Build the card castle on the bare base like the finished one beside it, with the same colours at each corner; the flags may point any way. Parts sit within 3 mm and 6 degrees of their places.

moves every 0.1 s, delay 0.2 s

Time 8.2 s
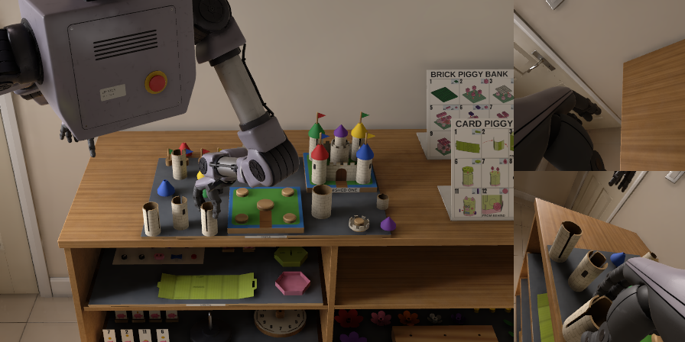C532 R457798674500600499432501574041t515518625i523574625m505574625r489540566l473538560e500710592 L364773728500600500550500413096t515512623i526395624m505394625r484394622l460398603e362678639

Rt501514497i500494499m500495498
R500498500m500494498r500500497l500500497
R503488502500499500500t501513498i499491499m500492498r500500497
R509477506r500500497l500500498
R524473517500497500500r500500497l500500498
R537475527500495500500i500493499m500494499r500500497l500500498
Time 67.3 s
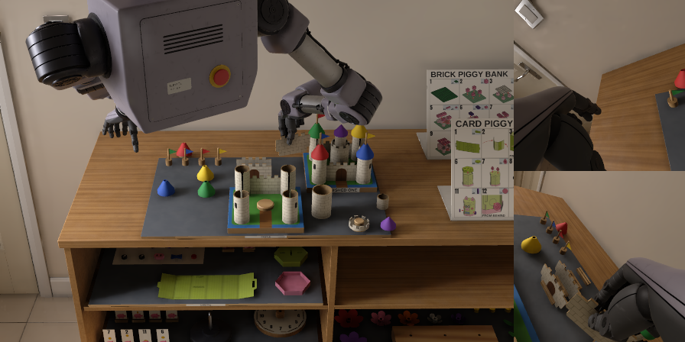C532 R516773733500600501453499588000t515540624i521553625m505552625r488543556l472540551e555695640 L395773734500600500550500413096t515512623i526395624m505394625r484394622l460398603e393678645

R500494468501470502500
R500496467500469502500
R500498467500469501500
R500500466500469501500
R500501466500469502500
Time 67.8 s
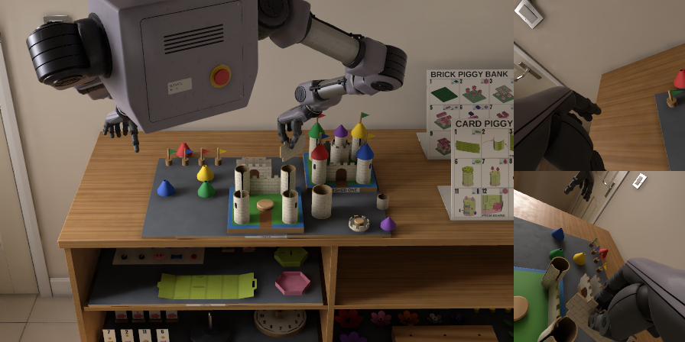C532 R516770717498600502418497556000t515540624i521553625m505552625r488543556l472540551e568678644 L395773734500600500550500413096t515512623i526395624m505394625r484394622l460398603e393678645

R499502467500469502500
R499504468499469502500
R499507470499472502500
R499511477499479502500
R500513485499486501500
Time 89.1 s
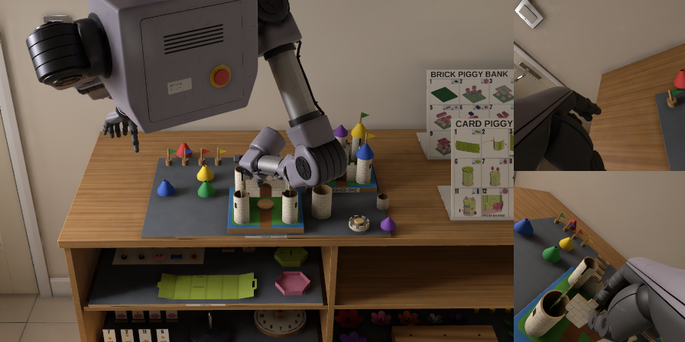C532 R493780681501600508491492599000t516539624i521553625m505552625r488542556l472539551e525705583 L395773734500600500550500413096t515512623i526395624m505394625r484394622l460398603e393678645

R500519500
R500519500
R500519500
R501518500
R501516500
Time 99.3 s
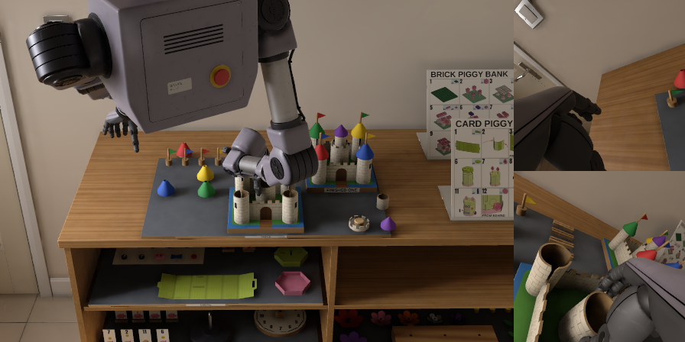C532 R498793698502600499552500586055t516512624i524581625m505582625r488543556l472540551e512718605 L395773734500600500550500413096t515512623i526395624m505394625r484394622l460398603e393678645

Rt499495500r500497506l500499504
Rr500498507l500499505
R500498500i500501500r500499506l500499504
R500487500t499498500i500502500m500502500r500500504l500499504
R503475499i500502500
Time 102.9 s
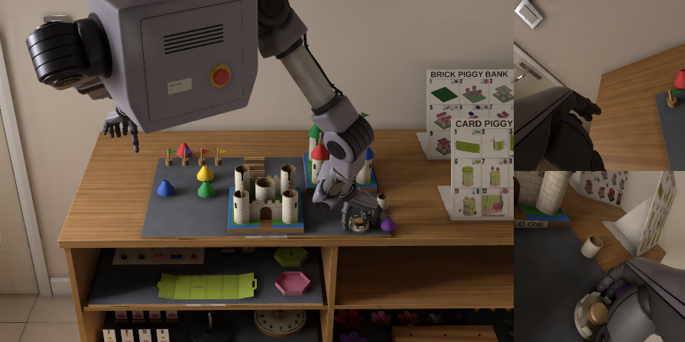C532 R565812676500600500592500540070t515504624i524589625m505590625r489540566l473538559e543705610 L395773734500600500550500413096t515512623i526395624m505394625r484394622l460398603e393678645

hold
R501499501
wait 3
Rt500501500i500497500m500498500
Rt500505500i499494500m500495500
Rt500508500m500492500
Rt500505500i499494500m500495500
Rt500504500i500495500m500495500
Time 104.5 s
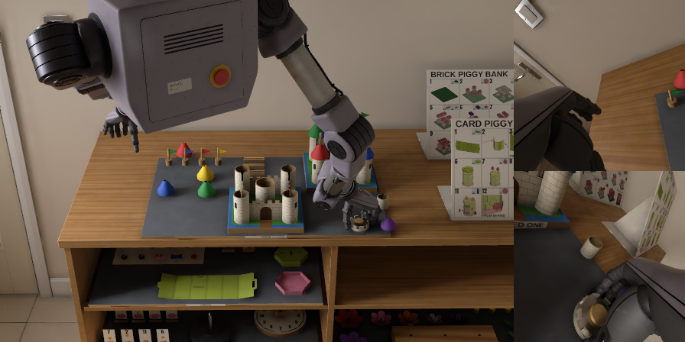C532 R566812676500600500592500540055t515510625i524581625m505580626r489540566l473538559e544705610 L395773734500600500550500413096t515512623i526395624m505394625r484394622l460398603e393678645

R500487500t501515498i499491499m500492498r500500497
R498474501t501513499l500500498
R490462503500501500500t501511499i499492499m500493499r500500497l500500498
R479457507500502500500t500510499i500494499m500495499r500501497l500500498
R464460511500502500500t500510499l500501498
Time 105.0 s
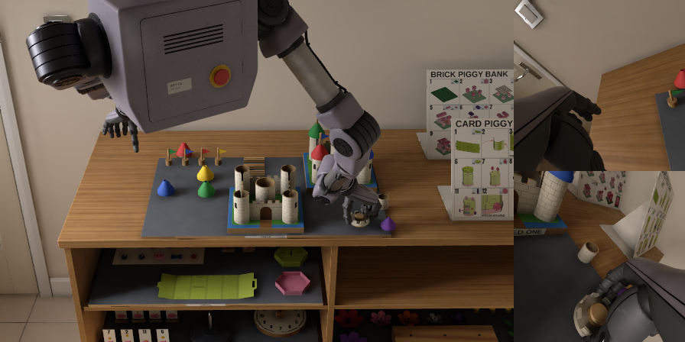C532 R565806677500600500592500540052t515513624i523580625m505580625r489540561l473538556e548702608 L395773734500600500550500413096t515512623i526395624m505394625r484394622l460398603e393678645

R453467515500503500500t501509499m500496499r500501498l500501498
R445476516500504500500i500495500r500501498l500501498
R443482518500504500500m500497500l500501498
R443485518499504500500r500501499
R442485519499504500500
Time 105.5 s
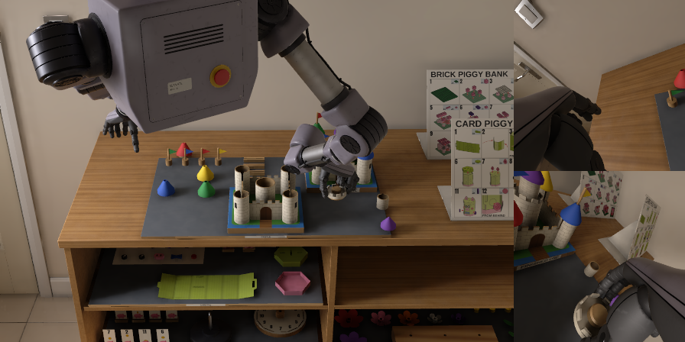C532 R545787683501600501594499535052t515512624i523579625m505579625r488542557l473539553e548701606 L395773734500600500550500413096t515512623i526395624m505394625r484394622l460398603e393678645

R442486518500504500500
R442488518500504500500
R445494517500503501500t500508499m500496499
R448501516500503501500
R465512510500502500500
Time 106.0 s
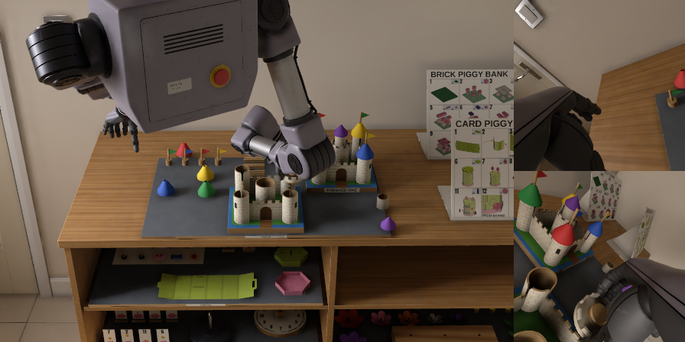C532 R515779693501600500596499528053t515512624i523580625m505580625r488542556l472540551e519718610 L395773734500600500550500413096t515512623i526395624m505394625r484394622l460398603e393678645

R481518506500501500500t501508500r500500501
R494513502
R499504501
R500501500
Rt501510499
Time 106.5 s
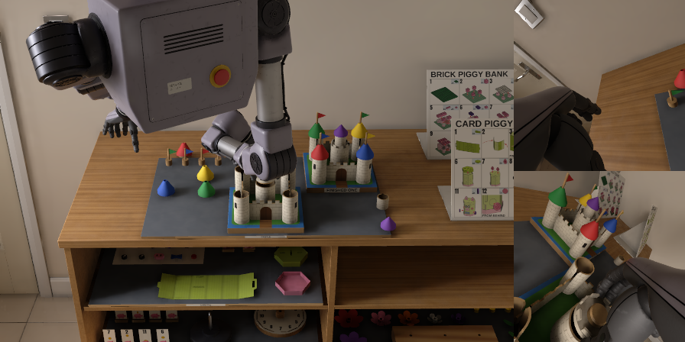C532 R498784698501600500597500525053t514511624i523579625m505579625r488542557l472540551e500722616 L395773734500600500550500413096t515512623i526395624m505394625r484394622l460398603e393678645

Rr500500499
R501501500501501500500
R501503499503501499500
R500505499503501499500
R500507499
R500507500t501508500
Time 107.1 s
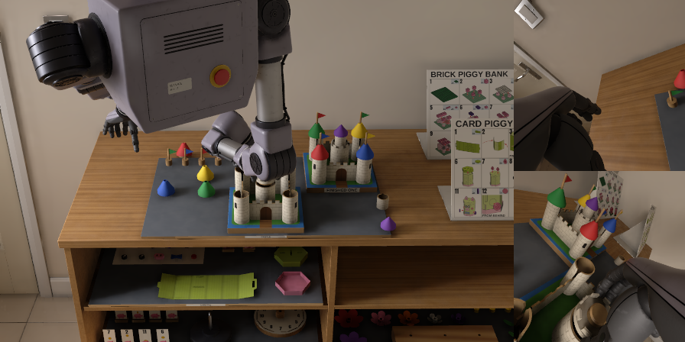C532 R498785698501600502597498524052t515512624i523579625m505580625r488542556l472540551e500722615 L395773734500600500550500413096t515512623i526395624m505394625r484394622l460398603e393678645

R500506500
R500504500
Rt501509499
Rt501510499
Rt502511499
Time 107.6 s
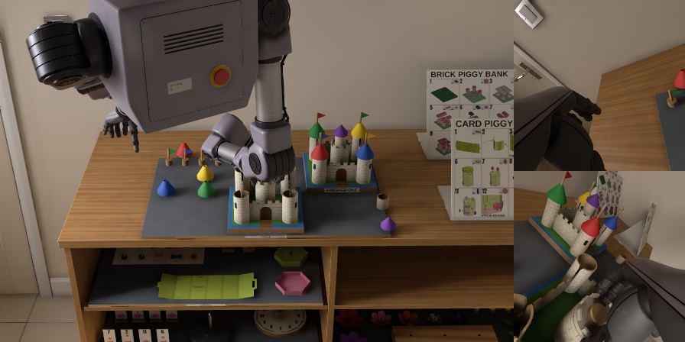C532 R498788698501600503597498523053t514511624i523579625m505579625r488542556l472540551e500722616 L395773734500600500550500413096t515512623i526395624m505394625r484394622l460398603e393678645

Rt501508500i500496500
R500500500t500502500i500499500m500499500
Rt500499500i500501500m500501500
R500500500
Rt500499500i500501500m500501500
Rt500499500i500501500m500501500
Rt500497500i500503500m500503500
Rt500494500i501507500m500507500r500499503l500499502
Rt501495500r500499505l500499504
Rt501498500r500499505l501498505
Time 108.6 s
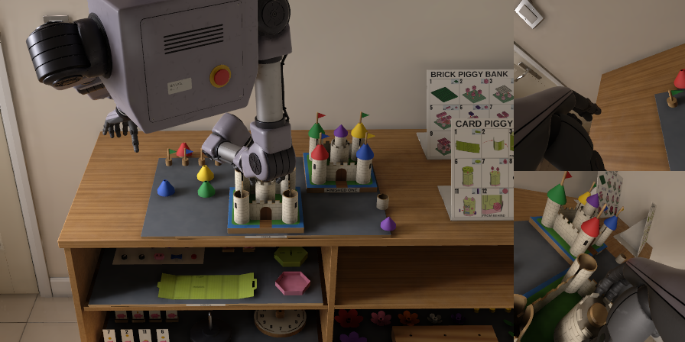C532 R498788698501600503597498523059t514508624i524583626m505583625r488542556l472540551e500722616 L395773734500600500550500413096t515512623i526395624m505394625r484394622l460398603e393678645

R500498500r500499506l500499505
R500488500r500499505l500499504
R504477500
R518472500500501500500
R535475501500503500500l500500501
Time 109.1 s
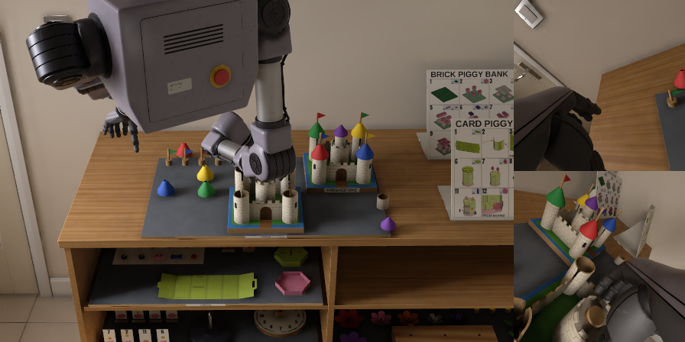C532 R498784698501600503597498523068t515505624i524588626m505588625r489540565l473538558e500722615 L395773734500600500550500413096t515512623i526395624m505394625r484394622l460398603e393678645

R549489502499504500500r500500501
R554504503499504500500
R556513503499504500500
R557516503500504500500
R557517502500504500500
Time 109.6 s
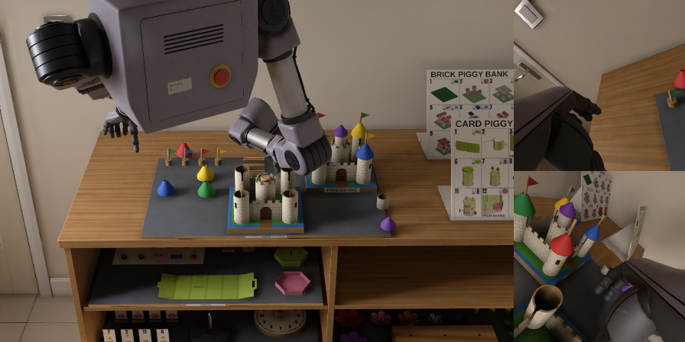C532 R521778699501600502598499518068t515505624i524588626m505588625r489540566l473537560e521718617 L395773734500600500550500413096t515512623i526395624m505394625r484394622l460398603e393678645

R557518502499504500500
R556519502499504500500
R555518503500504500500
R555517502500504500500
R556517502500504500500
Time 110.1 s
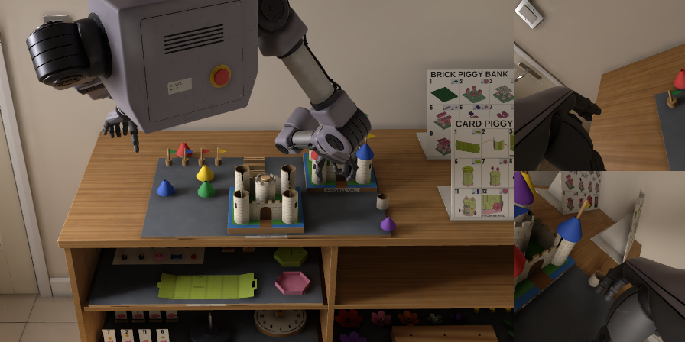C532 R551788700500600501599500510068t515505624i524588626m505588625r489540566l473537560e544707623 L395773734500600500550500413096t515512623i526395624m505394625r484394622l460398603e393678645

R552516502500504500500
R549516502499504500500
R538512501
R527508501500502499500
R514505500
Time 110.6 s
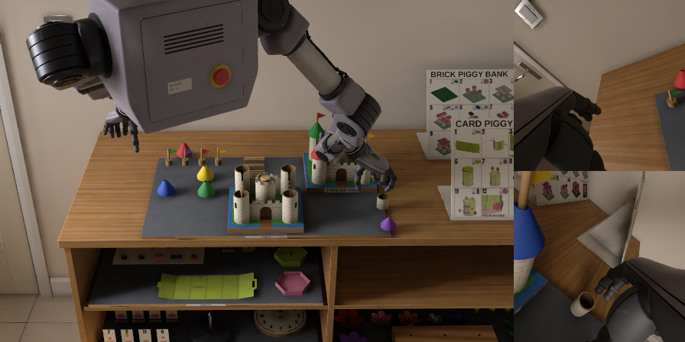C532 R581798700500600500600500503068t515505624i524588626m505588625r489540566l473537560e550701633 L395773734500600500550500413096t515512623i526395624m505394625r484394622l460398603e393678645

hold
R500500500500500500500
hold
hold
hold
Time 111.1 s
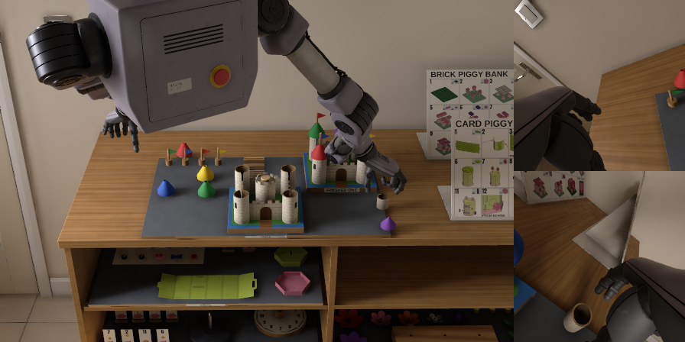C532 R585799700500600500600500502068t515505624i524588626m505588625r489540566l473537560e550702634 L395773734500600500550500413096t515512623i526395624m505394625r484394622l460398603e393678645

hold
R499501500
hold
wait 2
R502504502t500502500i500499500m500498500
R503509505t500506500i500496500m500495500
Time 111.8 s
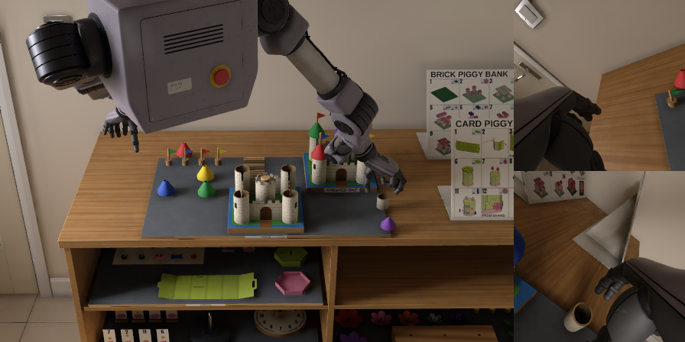C532 R585799700500600500600500502068t515505624i524588626m505588625r489540566l473537560e549702634 L395773734500600500550500413096t515512623i526395624m505394625r484394622l460398603e393678645

R503511506i499492500
R503511505t500505500i500496500m500495500
R502511503t500505500i500496500m500495500
R500512502i500496500m500495500
R500512501t500500501i500499500m500499500
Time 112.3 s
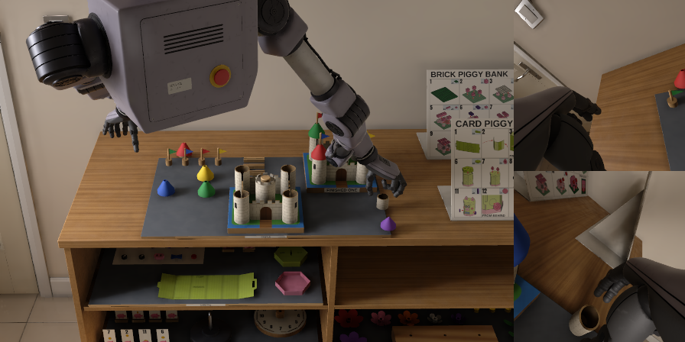C532 R587803703500600500600500502057t515511624i524582626m505583625r489540566l473537560e544705639 L395773734500600500550500413096t515512623i526395624m505394625r484394622l460398603e393678645

R500511500t500505500i500497500m500498500r500500499l500500499
R500507499t500501500r500499500l500501500
R500502500t500502500l500501500
Rl500500501
hold
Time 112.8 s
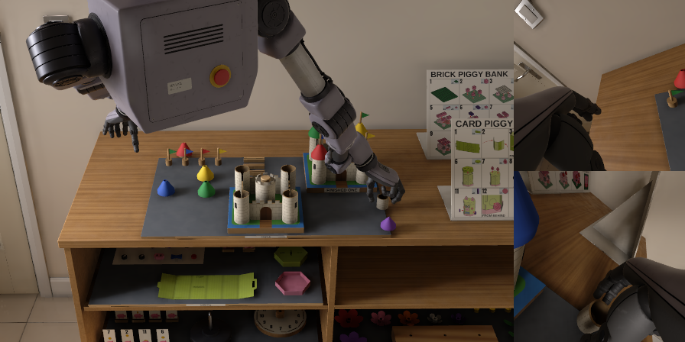C532 R586809703500600500600500502047t515516625i523578626m505578625r489540566l473538559e538709643 L395773734500600500550500413096t515512623i526395624m505394625r484394622l460398603e393678645

Rr500501500
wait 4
Rt500504500i500496500m500496500
Rt500508500i499495500m500493500
Rt500505500i499494500m500495500
Rt500505500i499494500m500495500
Rt500505500i499495500m500495500
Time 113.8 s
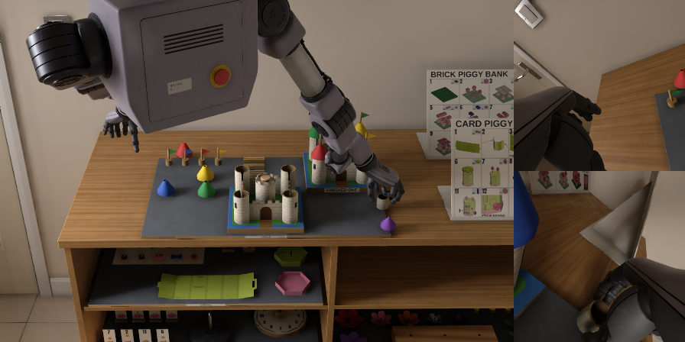C532 R587809703500600500600500502040t515519625i523575626m505574625r489540566l473538560e538709643 L395773734500600500550500413096t515512623i526395624m505394625r484394622l460398603e393678645

Rt500505499i500498499m500498499r500500499l500500499
Rt500510498i500496499m500496499r500500497l500500497
Rt501514496i499493498m500494498
R499493500r500500497l500500497
R495482500500499500500t501513497i499492498m500493498r500500497l500500498
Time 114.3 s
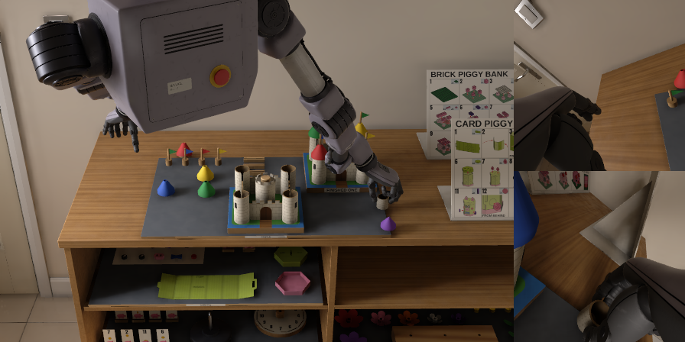C532 R587809703500600500600500502029t515525624i522570625m505569625r489540565l473538559e538709643 L395773734500600500550500413096t515512623i526395624m505394625r484394622l460398603e393678645

R484473499500496500500l500500498
R467470497500492500500m500493498r500500497l500500498
R454473496500489501500l500500498
R447476496500487501500r500501497l500501498
R446480496499486501500
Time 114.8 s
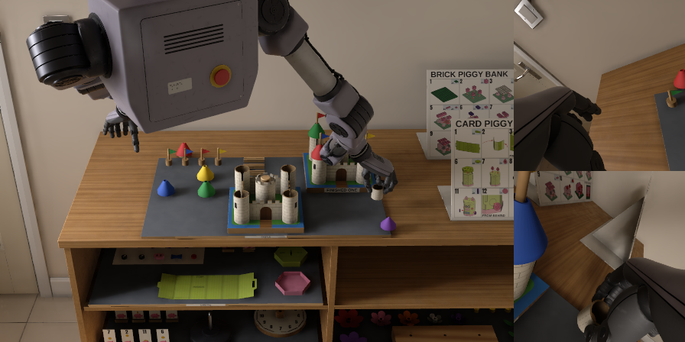C532 R579799703501600500600499508027t515526624i522568625m505568625r489540561l473538555e548703633 L395773734500600500550500413096t515512623i526395624m505394625r484394622l460398603e393678645

R443482496499486501500r500501497l500501498
R443483497500486500500
R443483497500486500500
R443482497500486501500t502512497m500494498r500501499l500501499
R444483497500486501500
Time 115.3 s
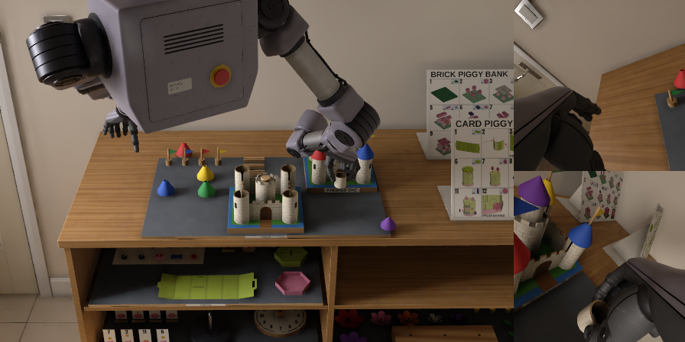C532 R550787701501600500595499532027t515526624i522568625m505568625r488542557l473539552e547704621 L395773734500600500550500413096t515512623i526395624m505394625r484394622l460398603e393678645

R443483497500487501500
R443483497500487500500
R445485497500486500500
R446488497500486501500
R455495497500489501500
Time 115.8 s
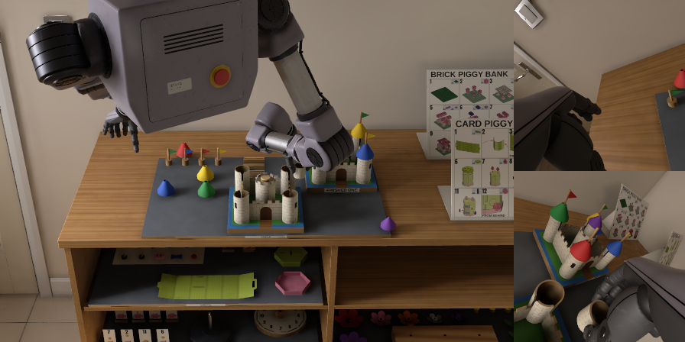C532 R520777699500600500584500555027t516526624i522568625m505568625r488543556l472540551e530713611 L395773734500600500550500413096t515512623i526395624m505394625r484394622l460398603e393678645

R466504498500492500500
R480508499500495500500
R493506500
hold
R500500500
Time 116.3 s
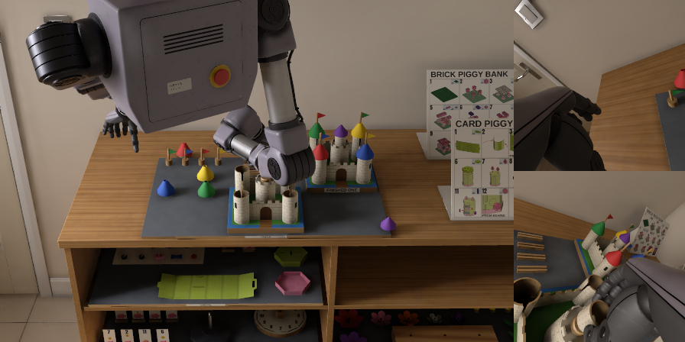C532 R498776698501600500572500570027t516526624i522568625m505568625r488543556l472540551e510719605 L395773734500600500550500413096t515512623i526395624m505394625r484394622l460398603e393678645

hold
R500501499
R500504499500500499500
R500506499
R499508500
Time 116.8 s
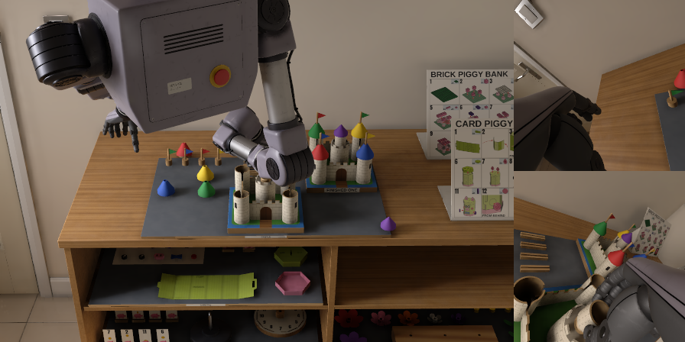C532 R498777698500600500572500569027t516526624i522568625m505568625r488543556l472540551e510719605 L395773734500600500550500413096t515512623i526395624m505394625r484394622l460398603e393678645

R500508500
R500508500t500513497
R500505500
hold
R500501500
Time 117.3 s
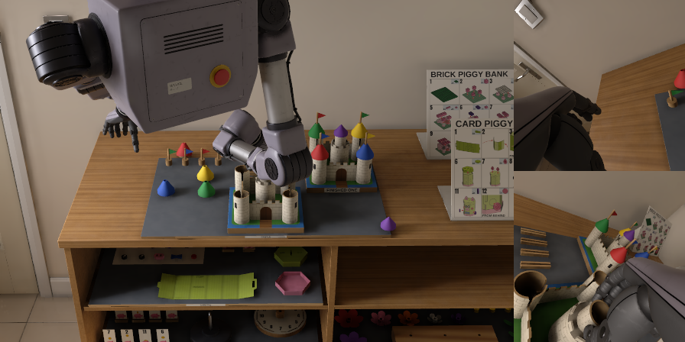C532 R498781698501600500572499570027t515526624i522568625m505568625r488543556l472540551e509719605 L395773734500600500550500413096t515512623i526395624m505394625r484394622l460398603e393678645

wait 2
R500500500t501506499i500497500m500497499
R500499500t501500500i500500501m500499500
Rt500499500i500501500m500501500
hold
Rt499500500i500501499m500501500
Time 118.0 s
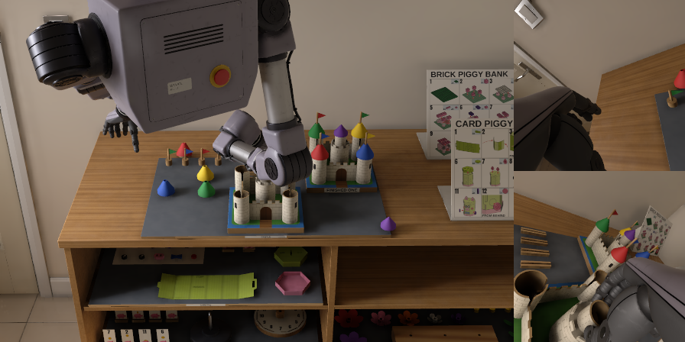C532 R498781698501600500572499570029t515525624i522569626m505569625r488543556l472540551e509719605 L395773734500600500550500413096t515512623i526395624m505394625r484394622l460398603e393678645

Rt500499500i500501500m500501500
Rt500495500i501505500m500505500r500500501
Rt500493500i501506500m500506500r500498505l500499504
Rt500495500r500499505l501498505
Rr500499505l501498506
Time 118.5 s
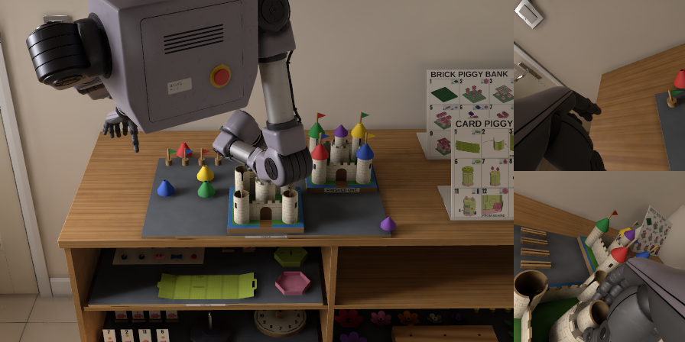C532 R498781698501600500572499570036t515521624i523573625m505573625r488543556l472540551e509719605 L395773734500600500550500413096t515512623i526395624m505394625r484394622l460398603e393678645

R500496500m500501500r500499505l500499504
R501485499t500496500i500504500m500504500r500499505l500500503
R508477498500501500500t501494500i501506500m500506500
R526479493500502500500
R543488488500503500500t500497500m500503500r500500501
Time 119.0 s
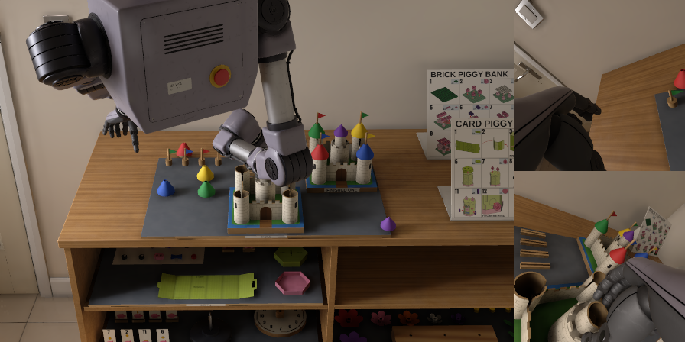C532 R498778698501600500572499569045t514517624i523577625m505577625r489540564l473538558e509719605 L395773734500600500550500413096t515512623i526395624m505394625r484394622l460398603e393678645

R553502485500504500500
R555512484500504500500
R555517484500504500500
R556519484500504500500
R556519484500504500500
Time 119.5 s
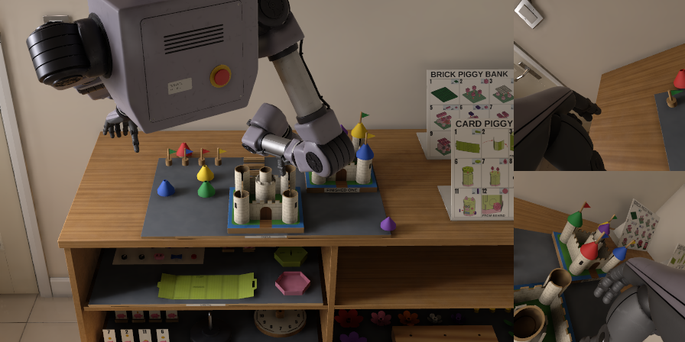C532 R520775691501600500576500565055t515512624i524582625m505582625r489540566l473538559e535709602 L395773734500600500550500413096t515512623i526395624m505394625r484394622l460398603e393678645

R556519484500504500500
R556519484500505500500
R557520484500505500500
R555519484500504500500
R554518484500504500500
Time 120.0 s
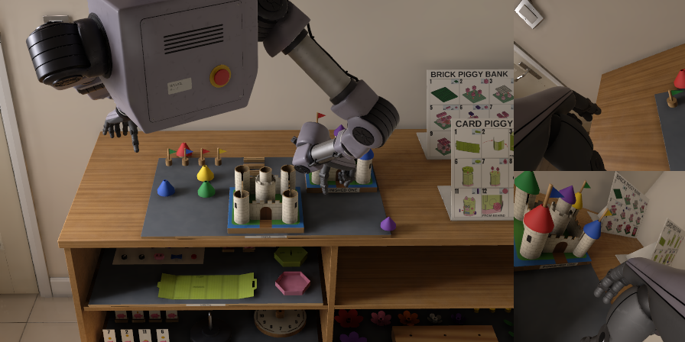C532 R550785682500600500581500559055t515511624i524582625m505582625r489540566l473538559e557692605 L395773734500600500550500413096t515512623i526395624m505394625r484394622l460398603e393678645

R552518484500504500500
R548516486500504499500
R537512489500503499500
R525508493500502500500
R512504497
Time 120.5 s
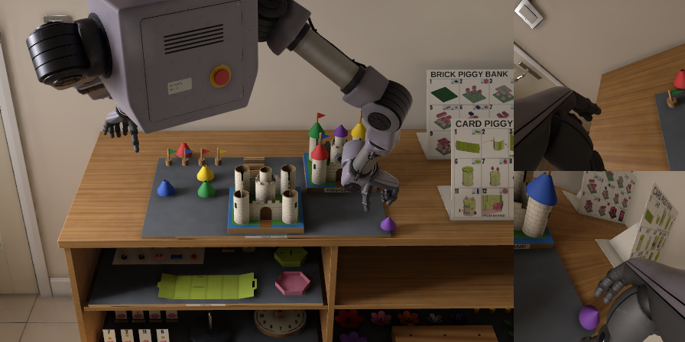C532 R581796673500600500585500552055t515511624i524582625m505582625r489540566l473538559e563685608 L395773734500600500550500413096t515512623i526395624m505394625r484394622l460398603e393678645

hold
hold
hold
hold
R500509505
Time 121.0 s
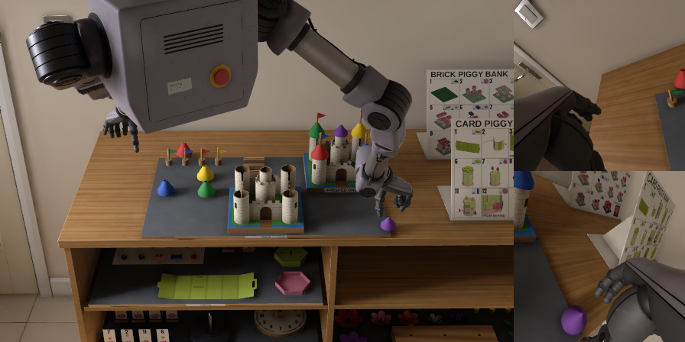C532 R586797672500600500586500551055t515511624i524582625m505582625r489540566l473538559e563685608 L395773734500600500550500413096t515512623i526395624m505394625r484394622l460398603e393678645

R501518509
R500524508
R501526504
R500524501
R499518500
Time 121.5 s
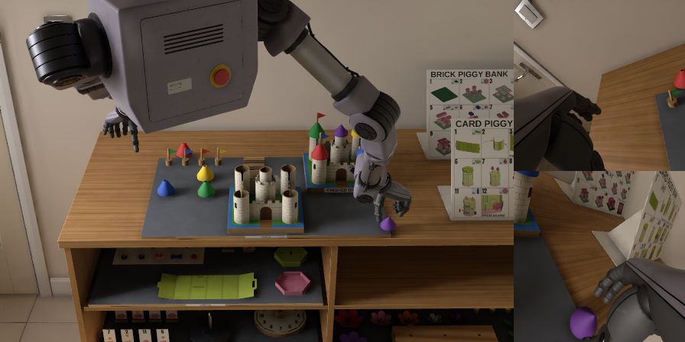C532 R586806675500600500586500551055t515511624i524582625m505582625r489540566l473538559e558693611 L395773734500600500550500413096t515512623i526395624m505394625r484394622l460398603e393678645

R500509500
R500503500
hold
hold
Rt500503500i500498500m500498500
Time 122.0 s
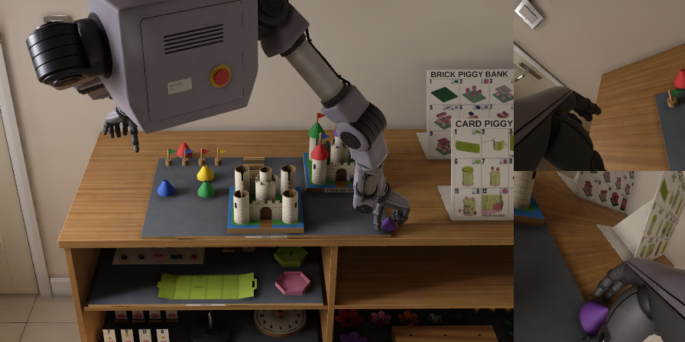C532 R586812675500600500586500551055t515511624i524582625m505582625r489540566l473538559e551700614 L395773734500600500550500413096t515512623i526395624m505394625r484394622l460398603e393678645

Rt500506500i499495500m500495500
Rm500492500
Rt500505500i500495500m500495500
Rt500504500i500495500m500495500
Rt500504500m500497500
Rt500500499i500500501m500499500
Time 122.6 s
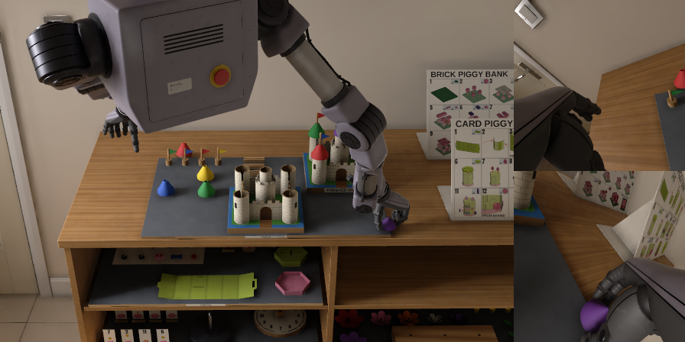C532 R586812675500600500586500551043t515518624i523576625m505575625r489540566l473538559e551701614 L395773734500600500550500413096t515512623i526395624m505394625r484394622l460398603e393678645

Rt501506499i500499500m500498499r500500499
Rt501511498i500496499m500495498r500500497l500500497
Rt501514498i500494499m500493498
R500498500r500500497
R499489500i499493499m500492498r500500497l500500498
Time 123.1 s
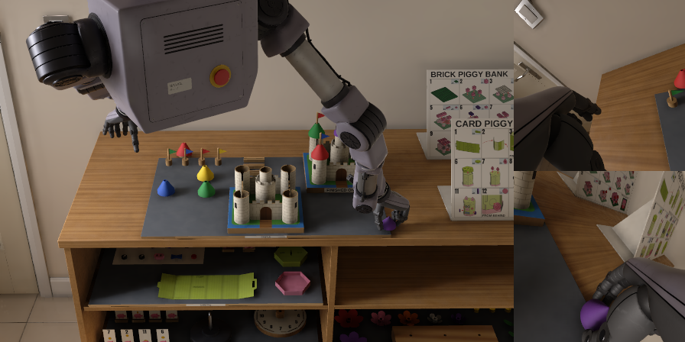C532 R586812675500600500586500551037t515521624i523574625m505573625r489540564l473538557e551701614 L395773734500600500550500413096t515512623i526395624m505394625r484394622l460398603e393678645

R496479501t500513498l500500498
R487470503r500500497l500500498
R475465506500501500500
R465465507t501512497i500494499r500501497l500501498
R458467508500501500500t501511498i500495499m500493499r500501497l500501498
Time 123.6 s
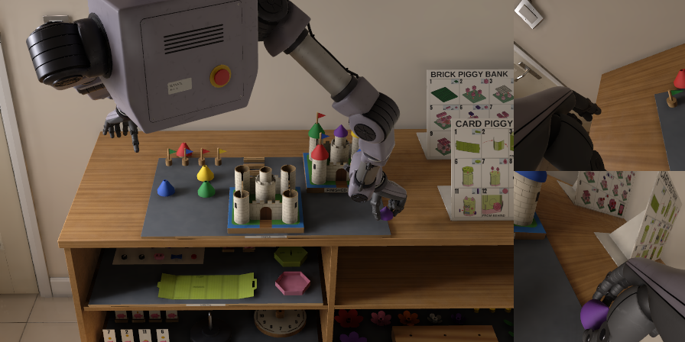C532 R580800676500600500586500550037t514521624i523573625m505573625r489540560l473538554e559691610 L395773734500600500550500413096t515512623i526395624m505394625r484394622l460398603e393678645

R458471509500501500500m500494499l500501498
R461474509500501500500t501510498r500501498
R470479507500501500500i500496499l500501499
R478486504r500502499
R488493502
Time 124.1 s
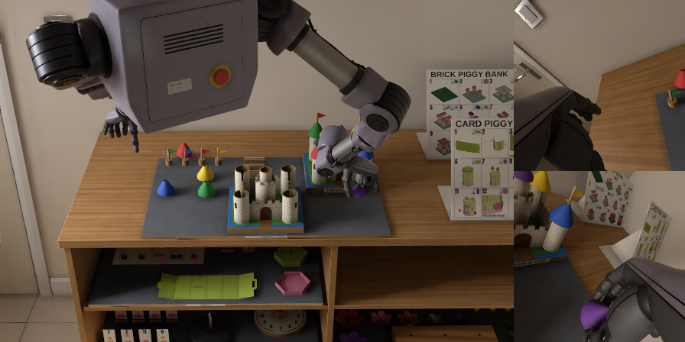C532 R561785680501600500587499549037t514521624i523573625m505573625r488542556l473539552e562686608 L395773734500600500550500413096t515512623i526395624m505394625r484394622l460398603e393678645

R496498501t501511498i500495499l500501499
Rt502512498m500493498
hold
B501501500
Rt501512498 B507506500
